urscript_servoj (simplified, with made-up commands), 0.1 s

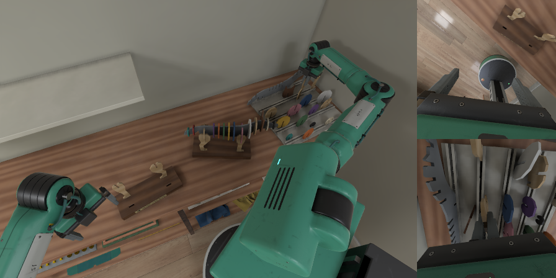R joints 93 101 -99 65 -88 84 66, 305 -879 144, 0 -1 -100, -98 19 0, 5. L joints 117 55 -92 115 -67 101 -118, 477 252 380, -1 0 -100, 0 -100 0, 110. Torso joints 637. Base. Camera 122 159 994, 37 -41 -83, -78 -62 -4
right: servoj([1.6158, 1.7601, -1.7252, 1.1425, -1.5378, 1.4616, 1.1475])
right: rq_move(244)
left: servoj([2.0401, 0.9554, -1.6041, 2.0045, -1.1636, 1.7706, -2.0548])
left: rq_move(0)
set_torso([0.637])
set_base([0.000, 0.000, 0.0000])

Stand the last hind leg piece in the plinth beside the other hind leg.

right: servoj([1.6152, 1.7929, -1.6427, 1.2166, -1.6000, 1.5242, 1.1387])
right: rq_move(255)
left: servoj([2.0404, 0.9572, -1.6039, 2.0055, -1.1635, 1.7707, -2.0554])
set_base([0.000, 0.000, 0.0005])
